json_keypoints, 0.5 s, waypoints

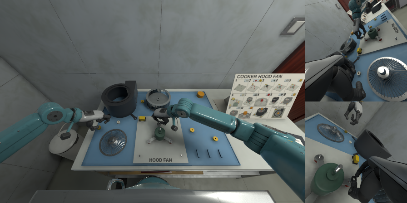R 448 -41 853, 0 0 -100, 54 84 0, 6, tips 18 31 107, 18 60 108, 6 44 64. L 398 274 903, 0 0 -100, -63 78 0, 16, tips 17 -25 107, 17 -69 108, 6 -44 74. Base. Head 0 49. Camera 132 0 1403, 66 0 -75, 0 -100 0
{"right": {"points": [448.3, -41.3, 973.5, 441.0, -52.3, 853.5, 454.7, -30.6, 853.4], "thumb": [17.7, 31.4, 107.1], "index": [18.3, 59.8, 108.4], "middle": [6.3, 44.4, 64.4]}, "left": {"points": [398.7, 274.0, 1022.8, 387.0, 287.9, 902.7, 409.9, 259.6, 902.8], "thumb": [17.2, -24.8, 106.9], "index": [17.1, -68.7, 107.9], "middle": [6.3, -43.7, 74.0]}, "base": [0.0, 0.0, 0.000], "head": [0.000, 0.851]}

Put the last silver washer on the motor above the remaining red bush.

{"right": {"points": [449.8, -40.7, 966.7, 444.0, -49.4, 846.7, 454.8, -32.5, 846.6], "thumb": [17.3, 33.5, 105.6], "index": [19.1, 54.9, 106.2], "middle": [6.3, 44.5, 64.5]}, "left": {"points": [398.5, 273.9, 1022.8, 386.9, 287.7, 902.8, 409.7, 259.4, 902.8], "thumb": [16.5, -25.4, 106.8], "index": [17.1, -68.8, 107.9], "middle": [6.4, -43.5, 73.2]}, "base": [-0.1, 0.1, 0.000], "head": [-0.003, 0.852]}
